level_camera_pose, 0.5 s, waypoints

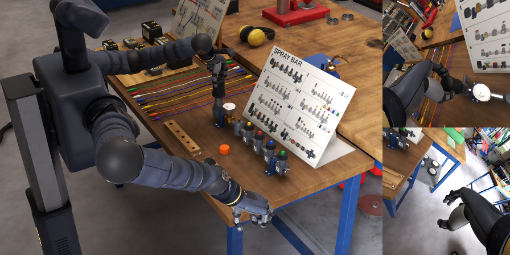R 113 1003 1042, 0 100 1, 96 -1 28, 48, tips 15 15 125, 24 78 125, 6 78 126, -10 40 66, -21 39 59. L 57 954 1766, 0 100 -1, -43 -1 -90, 39, tips 15 -19 124, 24 -73 125, 6 -73 125, -10 -43 56, -22 -42 51. Base. Camera 1985, -3 55 84, 100 5 0
R528751511500600501596499528048t500500500i500500500m500500500r500500500l500500500 L514739692500600499457499410039t500500500i500500500m500500500r500500500l500500500 B500500500

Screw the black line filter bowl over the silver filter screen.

R528751511500600501596500528048i500499500 L514748692500600500466500406025t501489498i499505499m500506498l501501501
